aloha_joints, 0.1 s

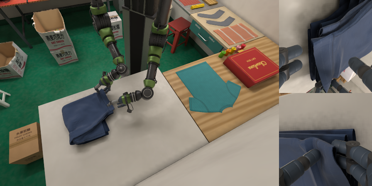R joints -56 6 67 -71 -87 -72, 438 -2 57, 41 -31 -86, -68 51 -52, 15, tips 0 -15 144, 12 17 145, -12 17 145. L joints 18 -8 78 92 -65 84, 481 146 78, 35 -61 -71, 61 -42 67, 65, tips 0 42 146, 12 -40 147, -12 -40 147. Torso joints 758. Base. Camera 733 429 865, -46 -20 -87, -48 87 5
[0.316, -0.140, 1.355, 1.607, -1.143, 1.461, 0.51, 0.000, 0.042, 0.146, 0.012, -0.040, 0.147, -0.012, -0.040, 0.147, -0.982, 0.097, 1.167, -1.241, -1.521, -1.262, 0.12, 0.000, -0.015, 0.144, 0.012, 0.017, 0.145, -0.012, 0.017, 0.145, 0.758, 0.000, 0.000, 0.000]

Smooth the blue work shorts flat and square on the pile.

[0.315, -0.139, 1.355, 1.608, -1.142, 1.462, 0.52, 0.000, 0.042, 0.146, 0.012, -0.040, 0.147, -0.012, -0.041, 0.147, -1.027, 0.126, 1.076, -1.310, -1.573, -1.187, 0.09, 0.000, -0.015, 0.146, 0.012, 0.015, 0.147, -0.012, 0.015, 0.147, 0.758, 0.000, 0.000, 0.000]
